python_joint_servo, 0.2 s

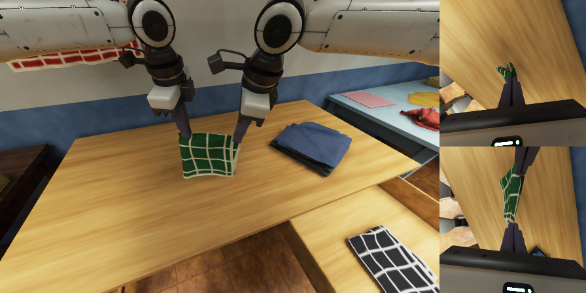R joints 117 27 -98 99 104 -80 -11, 483 -52 1027, 23 13 -96, 97 -14 22, 2. L joints 117 27 -100 93 104 -85 -34, 504 99 1027, 20 -3 -98, 97 -14 20, 2. Torso joints 311. Base. Head 0 42. Camera 154 0 1287, 74 0 -67, 0 -100 0
right.servo_j([2.042, 0.463, -1.709, 1.724, 1.815, -1.388, -0.192])
right.gripper.move(0.002)
left.servo_j([2.050, 0.479, -1.750, 1.629, 1.822, -1.486, -0.595])
left.gripper.move(0.002)
torso.move(0.311)
base.move(0.000, 0.000, 0.000)
head.move(-0.002, 0.734)

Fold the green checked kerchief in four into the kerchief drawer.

right.servo_j([2.042, 0.465, -1.708, 1.725, 1.815, -1.389, -0.193])
right.gripper.move(0.000)
left.servo_j([2.051, 0.480, -1.750, 1.639, 1.814, -1.481, -0.586])
left.gripper.move(0.001)
base.move(0.000, 0.000, -0.083)
